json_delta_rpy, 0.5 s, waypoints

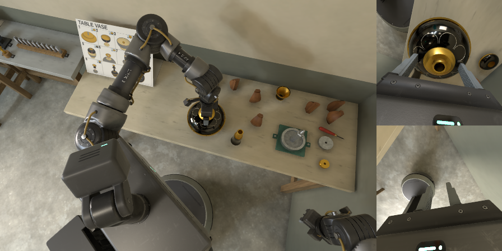R 416 -415 182, 0 0 -100, 7 -100 0, 34. L 476 176 158, 1 0 -100, 74 68 0, 100. Base. Camera 161 -105 1098, 21 29 -93, 73 -68 -5

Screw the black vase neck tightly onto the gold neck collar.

{"right": {"position": {"x": 0.2, "y": 0.1, "z": -0.1}}, "left": {"position": {"x": 2.1, "y": -7.7, "z": 23.5}, "rotation": {"roll": 0.0, "pitch": 0.0, "yaw": 0.3}}, "base": {"forward": 0.2, "left": 0.0, "turn_left": 0.0}}
